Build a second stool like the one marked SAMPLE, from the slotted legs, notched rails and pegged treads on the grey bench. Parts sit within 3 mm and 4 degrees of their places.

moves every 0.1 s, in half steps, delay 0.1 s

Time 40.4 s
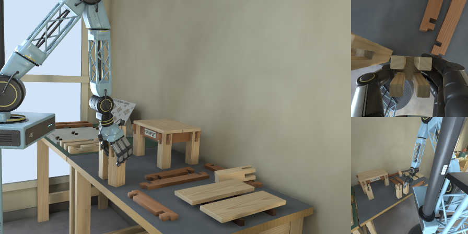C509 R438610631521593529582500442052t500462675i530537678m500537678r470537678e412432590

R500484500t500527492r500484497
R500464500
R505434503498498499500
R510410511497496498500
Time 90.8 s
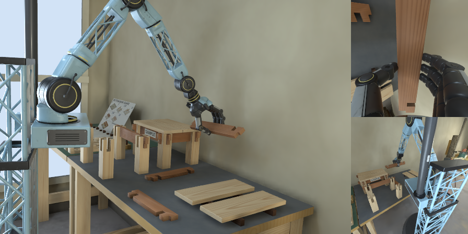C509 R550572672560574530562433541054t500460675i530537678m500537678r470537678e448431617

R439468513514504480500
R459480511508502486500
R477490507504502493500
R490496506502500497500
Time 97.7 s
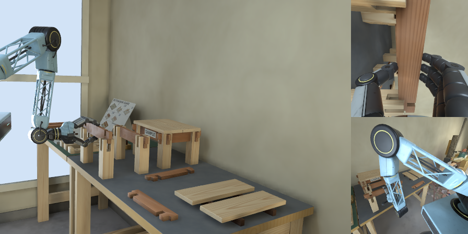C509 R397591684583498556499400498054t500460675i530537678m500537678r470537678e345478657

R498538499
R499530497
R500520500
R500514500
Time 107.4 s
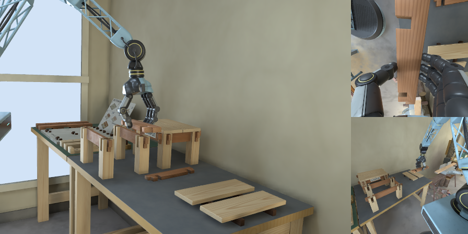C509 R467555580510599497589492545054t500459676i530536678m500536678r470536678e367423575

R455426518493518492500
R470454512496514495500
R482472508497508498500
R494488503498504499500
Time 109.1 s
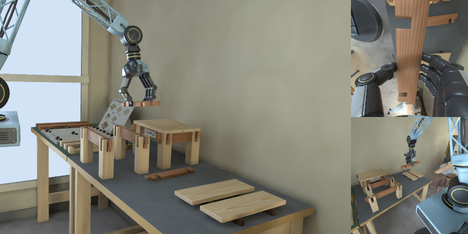C509 R464540619517598495585488551054t500459676i530536678m500536678r470536678e358415585

B551504578
R499500502 B552504580
B552504580
B551504578
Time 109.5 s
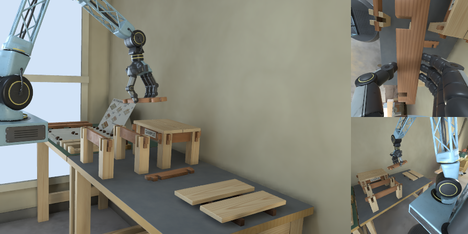C509 R462540662517598498572489569054t500459676i530536678m500536678r470536678e366415604

B549504576
B546503570
B542503563
B537502555
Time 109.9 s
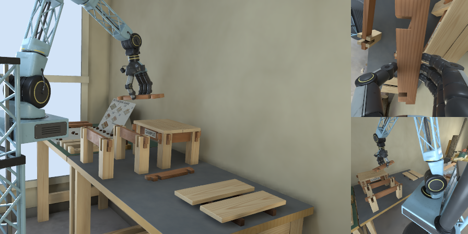C509 R452540700517598502556489582054t500459676i530536678m500536678r470536678e369415625

R501498498 B531502547
B524501536
R502498497 B516501525
B508501513
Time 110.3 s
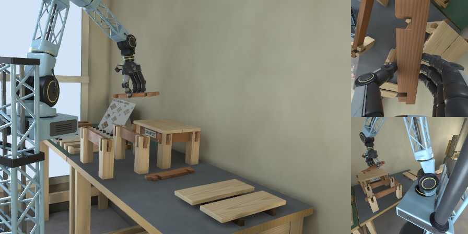C509 R443540722517598504546489588054t500459676i530536678m500536678r470536678e370415639

R503498495
hold
hold
hold
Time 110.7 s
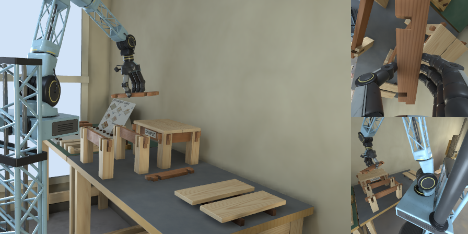C509 R442540724517598504544489589054t500459676i530536678m500536678r470536678e370415641

R492490498501504498500 B500500500
R485480494502506497500
R474468489502510492500
R468460488503516488500
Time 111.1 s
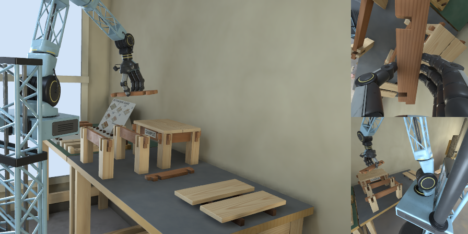C509 R440538723519598505547487587054t500459676i530536678m500536678r470536678e369415639

R460456488505520484500
R457458486506522482500
R456462488507524481500
R458468492505524480500
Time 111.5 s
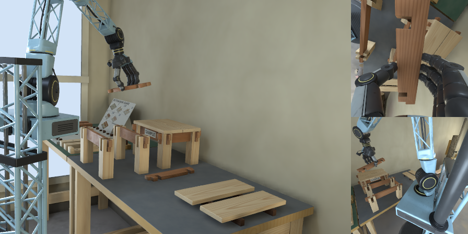C509 R433530721530595505557478580054t500459676i530536678m500536678r470536678e365412628

R462476494503524479500
R465482496504524477500
R467486497505526475500
R468490500506526474500
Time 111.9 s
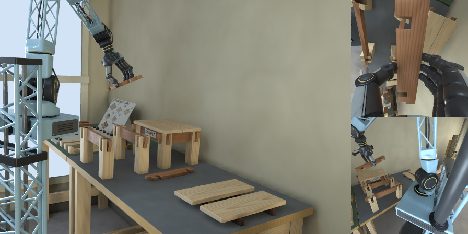C509 R426525719545589502565466568054t500459676i530536678m500536678r470536678e362410621

R467498504506528474500
R470504508505528471500
R472510509506530466500
R472516512505532464500
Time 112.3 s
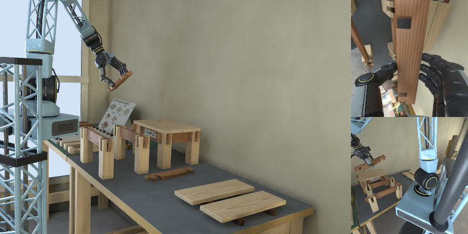C509 R420524720561579495569450553054t500459676i530536678m500536678r470536678e359411624

R473524514506534462500
R475530515506536462500
R477538516503534463500
R480540518502532464500
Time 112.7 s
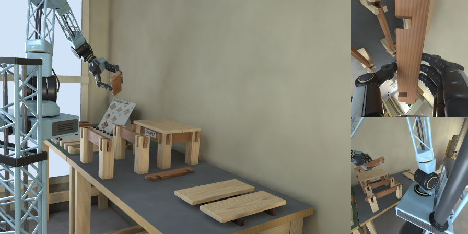C509 R415529722576562482564431534054t500459676i530536678m500536678r470536678e349416641

R483544518502530464500e443564613
R483546518503530467500e445570609
R484548516502530469500
R483550518502528469500
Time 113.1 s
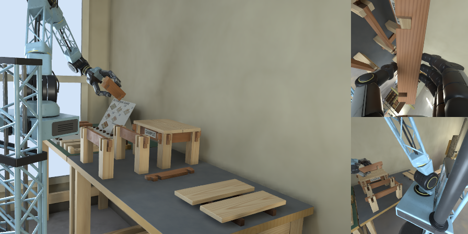C509 R412537725583543465552417520054t500459676i530536678m500536678r470536678e337428663

R483554518501528470500
R485556517501528470500
R486558515500528472500
R484560516500528472500
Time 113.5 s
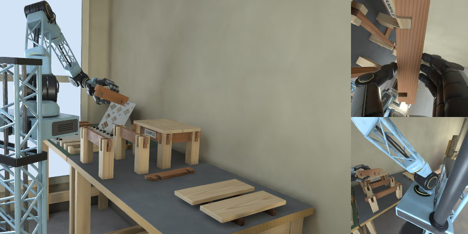C509 R408547728582526449536407510054t500459676i530536678m500536678r470536678e327446683

R482564515500530472500
R482568515500530472500
R482572515499530474500
R480576514501530475500e502622568
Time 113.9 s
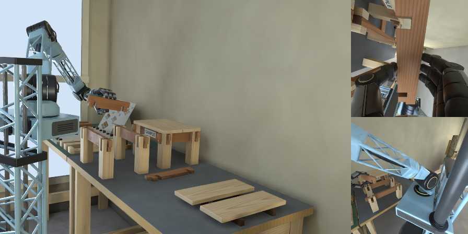C509 R404560731573511433519402504054t500459676i530536678m500536678r470536678e322468700

R480578511501528475500e512620563
R481580510500526477500
R480576507499524481500
R486560504500518488500
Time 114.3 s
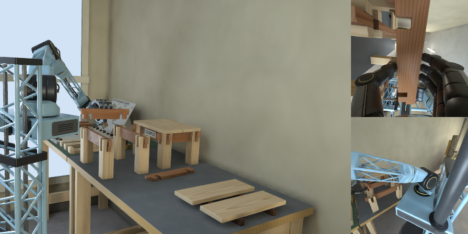C509 R399575734560500420503400502054t500459676i530536678m500536678r470536678e323492713

R493538500501510494500
R498514499
hold
hold
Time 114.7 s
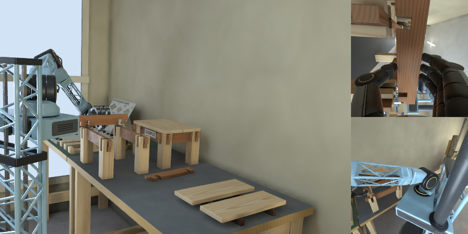C509 R398582734555498417498400502054t500459676i530536678m500536678r470536678e325504717

hold
R503504499
R503510499
R503512499
R500512500
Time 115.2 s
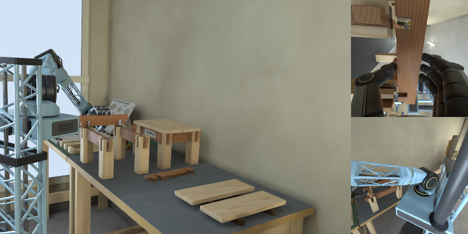C509 R398583734555498417499400502054t500459676i530536678m500536678r470536678e325505717

R500510500
R500510500
R501510498
R499512497
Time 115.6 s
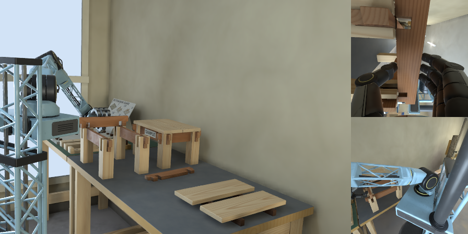C509 R398585734555498417499400502054t500459676i530536678m500536678r470536678e325506717

hold
R500502500
hold
hold
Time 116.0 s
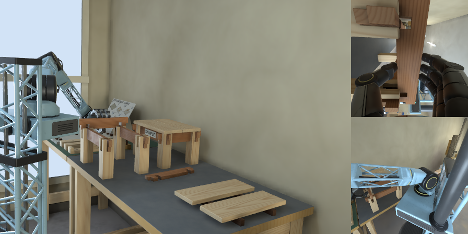C509 R398587734555498417499400502054t500459676i530536678m500536678r470536678e325508718

hold
R500508500499500502500
R500516500498500503500
R501522498497502505500
R501520498
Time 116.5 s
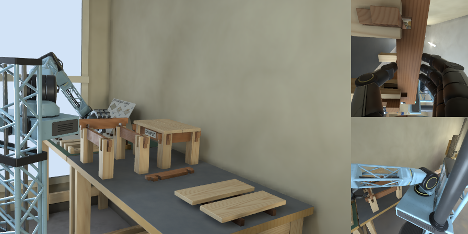C509 R398588734555498417500400502054t500459676i530536678m500536678r470536678e325509718

R501516498
R500512500
R500508500
R501506498
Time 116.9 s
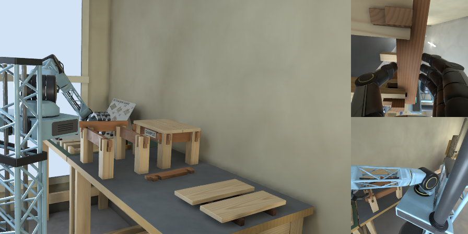C509 R398592734554498416501400503054t500459676i530536678m500536678r470536678e326511719

R501510498
R500512500501500498500
R500510500
hold
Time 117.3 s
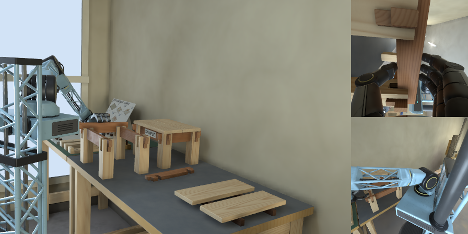C509 R398594734554498416501400503054t500459676i530536678m500536678r470536678e326513719

hold
hold
R500508500
R500518500501500498500
R500526500
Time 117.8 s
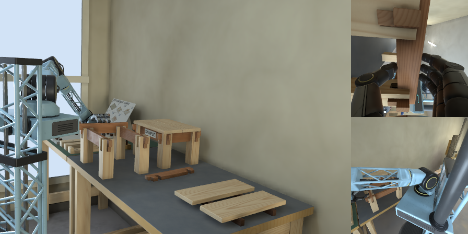C509 R398595734554498416500400503054t500459676i530536678m500536678r470536678e326514719

R500524500501500498500
R501520498
R501514498e506504501
hold
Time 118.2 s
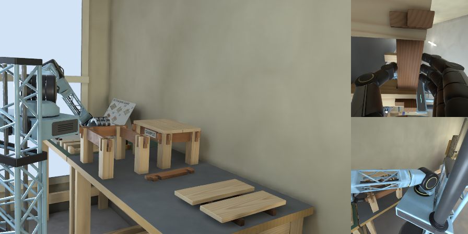C509 R398600734554498416499400502054t500459676i530536678m500536678r470536678e326518720

R500502500502500501500
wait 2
Rt500515497i500492498m500492498r500492498
Rt500499500i500499500m500499500r500499500
Ri500501500m500501500r500501500
Rt500499500
